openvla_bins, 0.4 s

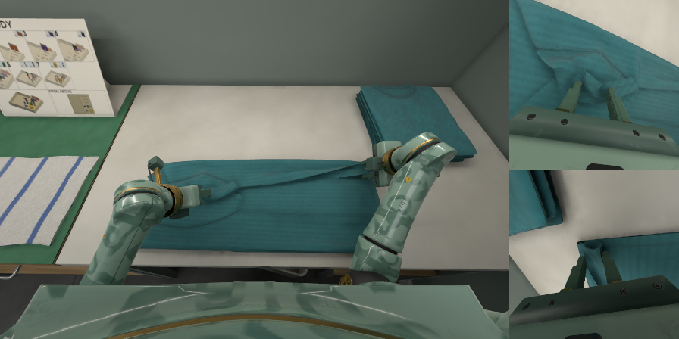R 335 0 610, 1 13 99, -1 99 -13, 30. L -156 68 566, 23 2 97, 96 -14 -23, 45. Base. Head 0 58. Camera 1354, 0 -53 -85

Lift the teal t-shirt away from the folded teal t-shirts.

129 131 124 119 128 128 71 128 130 127 128 128 128 105 128 128 128 128 128
